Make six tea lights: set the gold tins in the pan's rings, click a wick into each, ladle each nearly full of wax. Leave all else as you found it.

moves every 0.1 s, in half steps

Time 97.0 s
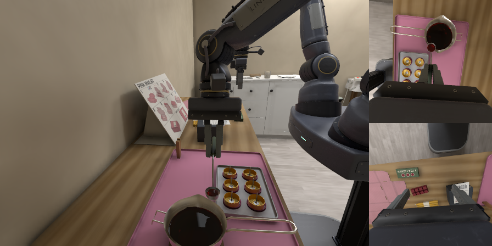C520 R568542477500600500480500402110e636445483 L519558344495596473402500518010e579456331

L556504566
L557506568503500501500
L557508565
L558510567
L557510568502498499500
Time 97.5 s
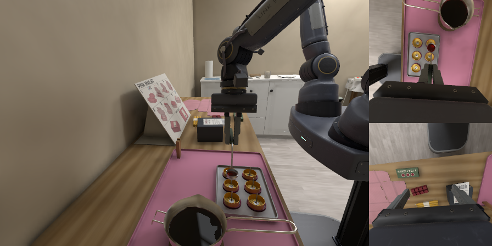C520 R568542477500600500480500402110e636445483 L533560363495596474402499518010e581453337

L556508566
L557508565502500499500
L555508562
L552508561502500499500
L548510555503500498500
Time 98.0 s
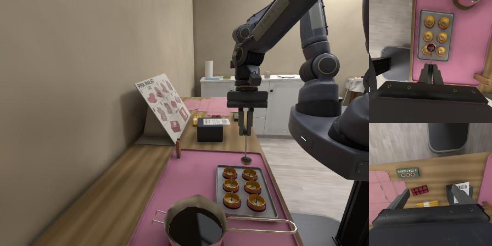C520 R568542477500600500480500402110e636445483 L547562379495597475402500518010e580452345

L535514535511500498500
L517518515518500498500
L507516496523500495500
L500510486527500494500
L500500481532500494500
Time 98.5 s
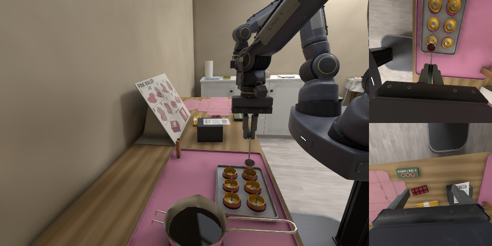C520 R568542477500600500480500402110e636445483 L551567382499600495402500518010e581453340

L498490479534500494500
L497488478536500493500
L496488476536500493500
L495490474536500493500
L495490474534502494500
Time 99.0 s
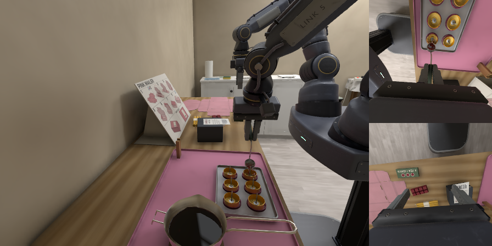C520 R568542477500600500480500402110e636445483 L550564377505597526402500517010e589453323

L495492474534502494500
L497496473536500493500
L498498475536500493500
L497498473536500493500
L497500473536500493500
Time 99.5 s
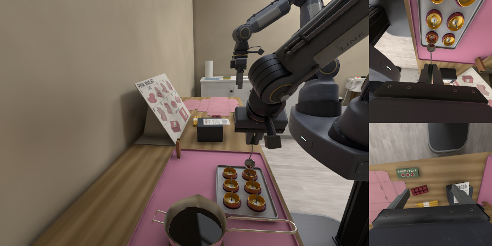C520 R568542477500600500480500402110e636445483 L548563369511580559402500517010e592460309

L498502475534500494500
L498504479528500496500
L499502484519500497500
hold
L502500499
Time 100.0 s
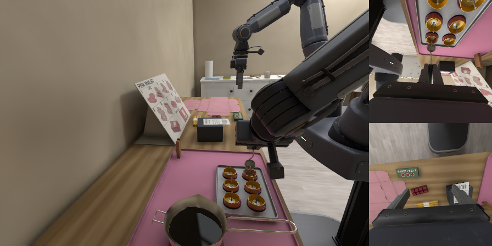C520 R568542477500600500480500402110e636445483 L548564365513567573402500517010e591469299

hold
hold
hold
hold
hold
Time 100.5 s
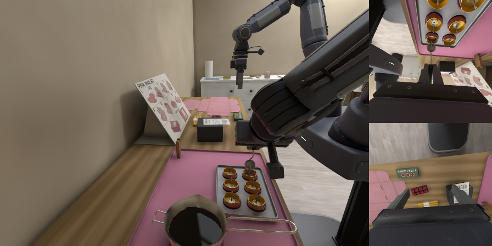C520 R568542477500600500480500402110e636445483 L548564365513567573402500517010e591469299

hold
hold
hold
hold
hold
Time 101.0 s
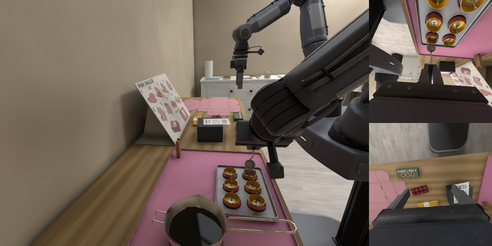C520 R568542477500600500480500402110e636445483 L548564365513567573402500517010e591469299

hold
hold
hold
hold
hold
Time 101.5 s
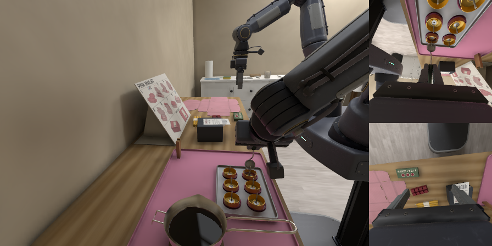C520 R568542477500600500480500402110e636445483 L548564365513567573402500517010e591469299

hold
hold
hold
hold
L503492508492500503500
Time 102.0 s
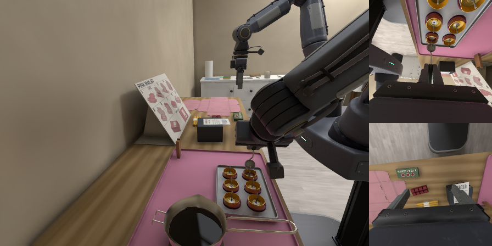C520 R568542477500600500480500402110e636445483 L548564365513568573402500517010e591469299

L505484516482500505500
L507480522472502504500
L506478524467502505500
L503470519473500506500
L497462507480500506500
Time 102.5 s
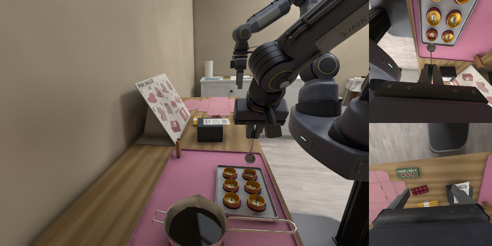C520 R568542477500600500480500402110e636445483 L548558370510583555402500518010e595457311

L476464478485500503500
L454470449487500502500
L442480433489500502500
L439488430489500502500
L438490428488500503500
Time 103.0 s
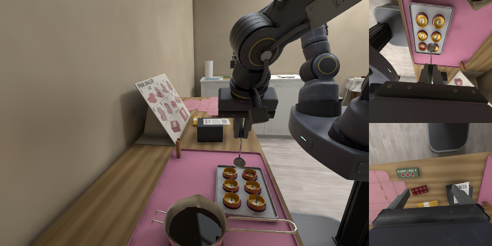C520 R568542477500600500480500402110e636445483 L534551354508590543402500518010e595456313

L441492431488500503500
L437492429488500503500
L438492431488500503500
L440496434483500504500
L440500434479500504500
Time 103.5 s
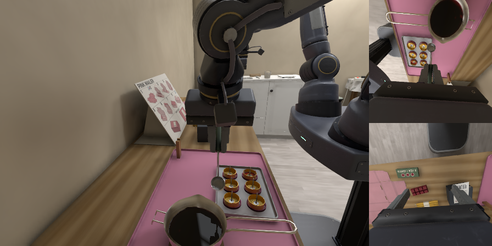C520 R568542477500600500480500402110e636445483 L517550335506595531402500518010e586462311

L442506440477500505500
L445514445476500506500
L459534460477500505500
L475552480479500504500
L491564497482500505500
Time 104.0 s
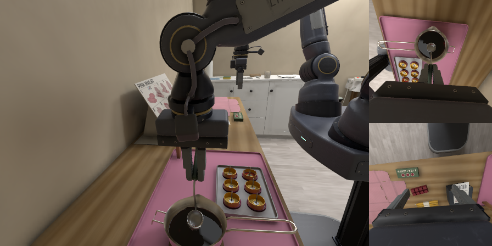C520 R568542477500600500480500402110e636445483 L506559324502599510402500518010e576468312

L500564507483500504500
L503550508488500503500
L503534505492500503500
L504516502
L503502501498500501500
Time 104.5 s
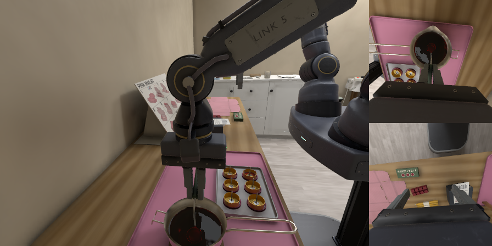C520 R568542477500600500480500402110e636445483 L506570325500600502402500518010e572471314

L503492501e502500496
L501484502e505498497
L503474501e507492500
L502464503e509488503
L503464505496500501500
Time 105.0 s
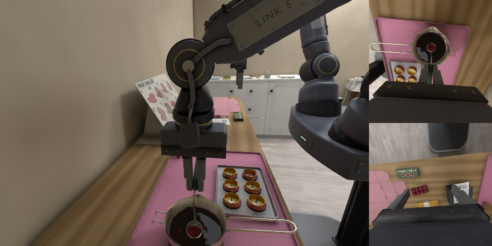C520 R568542477500600500480500402110e636444483 L506564326500600501402500518010e574469314

L505466508491500501500
L510474519483500504500
L516482528474500505500
L517484530470500505500
L515486526473500506500
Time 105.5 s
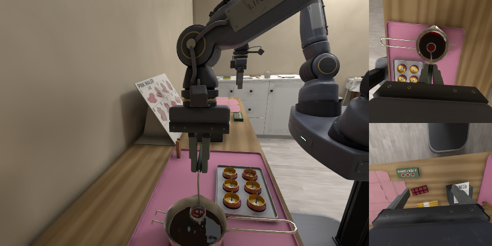C520 R568542477500600500480500402110e636444483 L509558332497598481402500518010e576462322

L512490518480500506500
L507496510488500503500
L503498505
hold
hold
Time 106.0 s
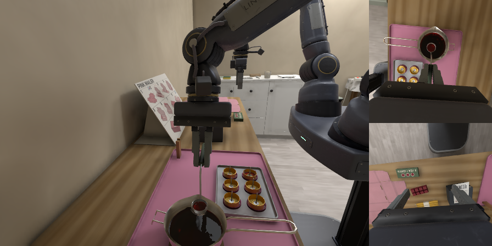C520 R568542477500600500480500402110e636444483 L510558334495596473402500518010e576460326

hold
hold
hold
hold
hold
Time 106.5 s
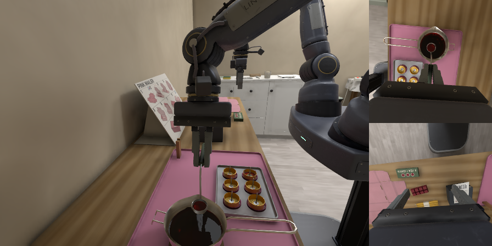C520 R568542477500600500480500402110e636444483 L510558334495596473402500518010e576460326

hold
L507498507
L514498515
L525498527
L535498539
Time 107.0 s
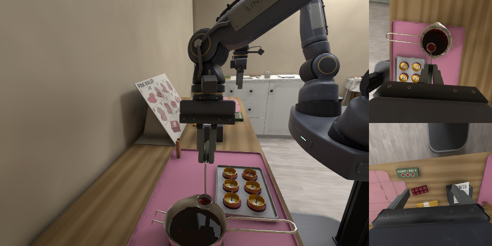C520 R568542477500600500480500402110e636444483 L512558337495596473402500518010e577459327

L546498551
L554500560502500499500
L558504567
L557506568502498499500
L557508568
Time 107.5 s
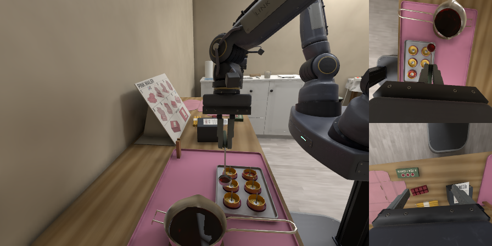C520 R568542477500600500480500402110e636444483 L526559354495596474402500518010e580455332

L557510565502500499500
L557510565
L557508565502500499500
L556508566503500498500
L556510566
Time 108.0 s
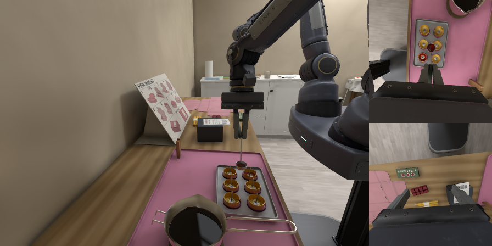C520 R568542477500600500480500402110e636444483 L542562374496597475402500518010e579454339

L553510563e486502526
L548508555503500501500
L536514536509500499500
L520518516517500496500
L507518496523500495500
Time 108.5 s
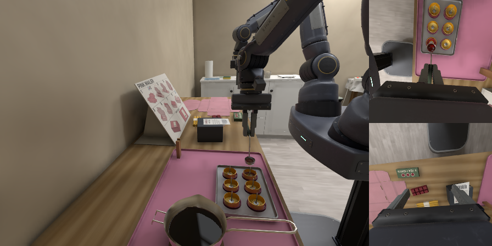C520 R568542477500600500480500402110e636444483 L551566384497599484402500518010e577455342

L500510486527500494500
L500500481532500494500
L498490479534500494500
L496486476536500493500
L496488476536500493500
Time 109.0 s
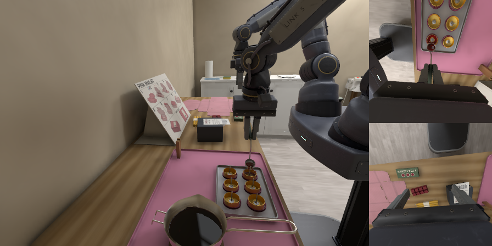C520 R568542477500600500480500402110e636444483 L550565379503599515402500518010e585454327

L496490476536500493500
L496490476534500494500
L495492474536500493500
L497496473536500493500
L497498473534502494500
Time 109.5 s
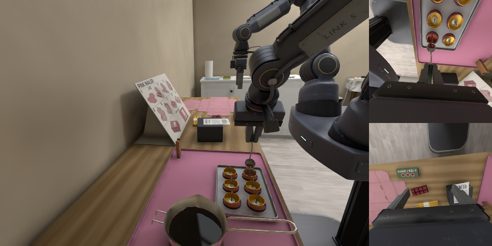C520 R568542477500600500480500402110e636444483 L549563373508589544402501517010e591458312

L497498473534502494500
L497502473536500493500
L497502473534500494500
L498502479527500494500
L500502486519500497500
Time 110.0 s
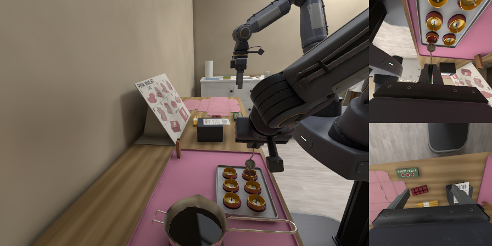C520 R568542477500600500480500402110e636444483 L548563366513570570402500518010e592470297

L501502494511500498500
L502500499
hold
hold
hold
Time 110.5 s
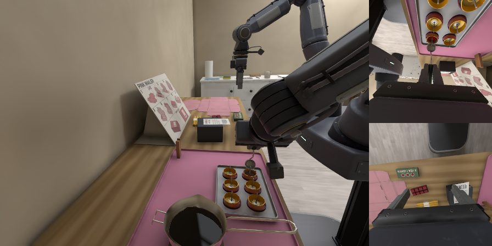C520 R568542477500600500480500402110e636444483 L548564365513567573402500518010e592473295

hold
hold
hold
hold
hold
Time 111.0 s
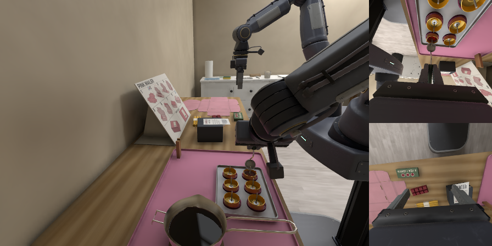C520 R568542477500600500480500402110e636444483 L548564365513567573402500518010e592473295

hold
hold
hold
L503492508491500504500
L505484516482500505500
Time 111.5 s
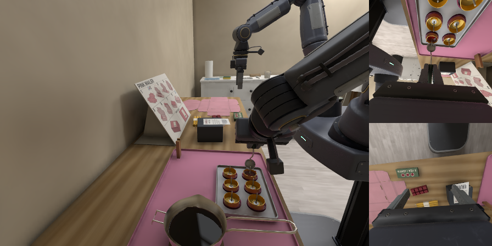C520 R568542477500600500480500402110e636444483 L548563365513569571402500518010e593471296

L507480522473500506500
L506478524468500506500
L503470519470500505500
L496462505479500504500
L477464477485502503500
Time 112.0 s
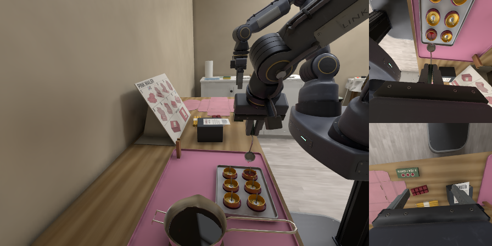C520 R568542477500600500480500402110e636444483 L548555369509586551402500518010e596457310

L455472450489502502500
L443480435489500502500
L438488431489498502500
L437490429488500503500
L439492430488500503500
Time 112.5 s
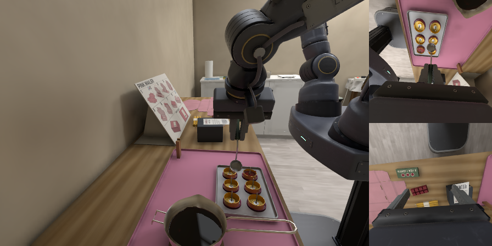C520 R568542477500600500480500402110e636444483 L531551351508591541402500518010e594459309

L438490428488500503500
L438492431487500502500
L440496434483500504500
L438500435477500505500
L442506440476500506500
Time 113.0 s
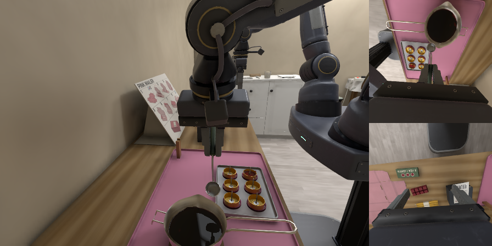C520 R568542477500600500480500402110e636444483 L514550332505596526402500518010e585465308

L446516447474500505500
L458534461476500506500
L474552479477500505500e471522503
L491562497482500505500
L499564506483500504500
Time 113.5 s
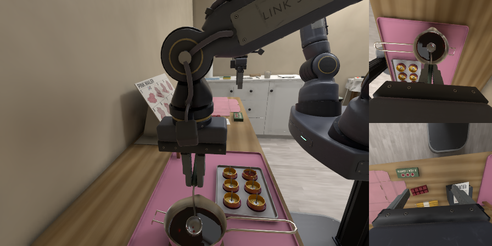C520 R568542477500600500480500402110e636444483 L506561324502600508402500518010e576471309

L504550509486500504500
L504534507491500504500
L504518502
L504502502
L501492502
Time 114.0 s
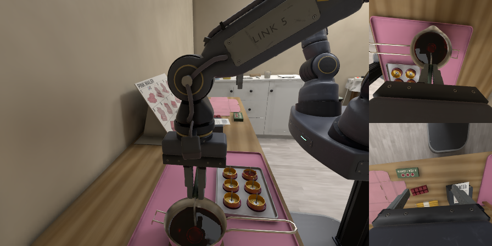C520 R568542477500600500480500402110e636444483 L506570326500600500402500518010e573472311

L501484502
L503474501
L503466501
L502464503497500499500
L504466507493500500500
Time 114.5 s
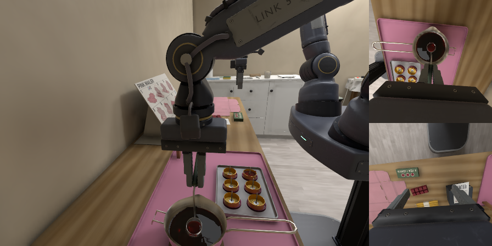C520 R568542477500600500480500402110e636444483 L506562326500600499402500518010e575470312

L511474517483500504500
L516480528474500505500
L518484531470500505500
L515486526473500506500
L511490517482500505500
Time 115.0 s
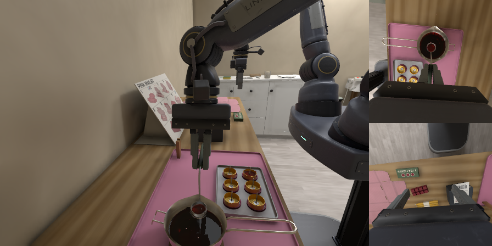C520 R568542477500600500480500402110e636444483 L509558333495597476402500518010e576463321

L507494510489500502500
L505496504
hold
hold
hold
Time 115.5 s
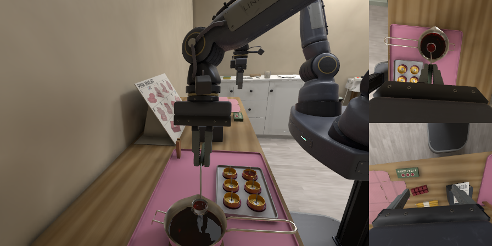C520 R568542477500600500480500402110e636444483 L510557334495596473402500518010e576462323

hold
hold
hold
hold
hold
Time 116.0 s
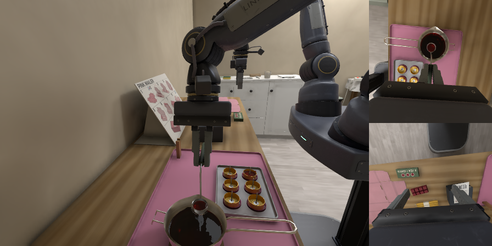C520 R568542477500600500480500402110e636444483 L510557334495596473402500518010e576462323

hold
hold
hold
hold
L507498507
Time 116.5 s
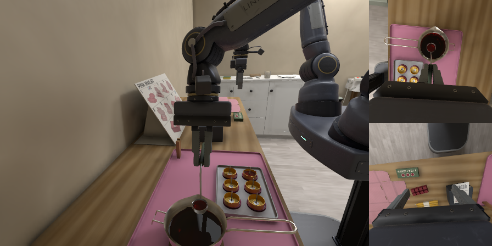C520 R568542477500600500480500402110e636444483 L510557334495596473402500518010e576462323

L514500515
L525498527
L535498539
L546500551
L552502561
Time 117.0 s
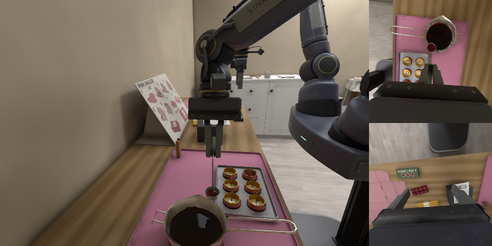C520 R568542477500600500480500402110e636444483 L518558344495596473402500518010e578459325

L557504568502500499500
L558508567
L557508565
L557508568503500501500
L557508568e493500519
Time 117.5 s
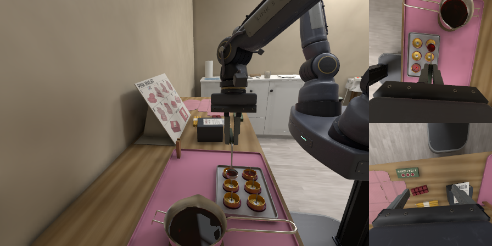C520 R568542477500600500480500402110e636444483 L533560363495597474402499518010e579456331

L558510567502500499500
L557510565
L556510564502500499500
L552508561
L547508553503500498500
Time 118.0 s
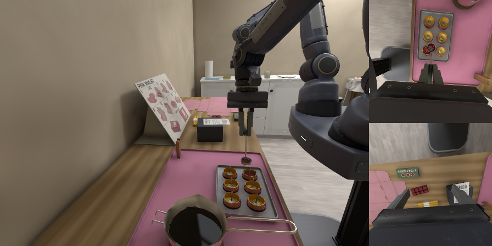C520 R568542477500600500480500402110e636444483 L548563381495597475402500518010e575456339

L535514535511500498500
L519518514517500496500
L508518497523500495500
L498510487528500496500
L497500481533500495500
